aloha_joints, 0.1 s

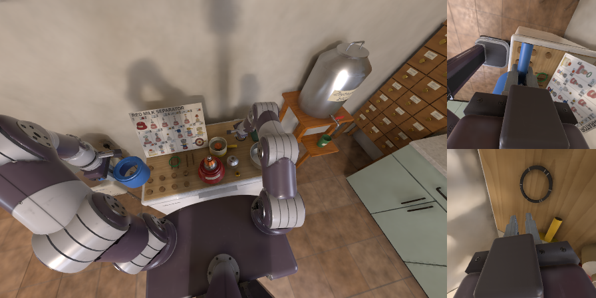R joints 10 59 27 67 99 13 -32, 614 -233 87, 49 13 -86, -82 -24 -51, 19. L joints 35 8 33 100 0 38 55, 350 389 289, 1 0 -100, 100 1 1, 18. Torso joints 876. Base. Camera 10 -15 888, 52 -12 -84, -22 -98 0
[0.607, 0.147, 0.570, 1.753, 0.002, 0.665, 0.967, 0.19, 0.166, 1.034, 0.470, 1.175, 1.733, 0.220, -0.563, 0.21, 0.876, 0.000, 0.000, 0.000]

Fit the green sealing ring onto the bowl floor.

[0.608, 0.148, 0.569, 1.751, 0.006, 0.669, 0.964, 0.00, 0.128, 1.159, 0.043, 1.479, 1.248, 0.170, -0.123, 0.21, 0.876, 0.000, 0.000, 0.000]
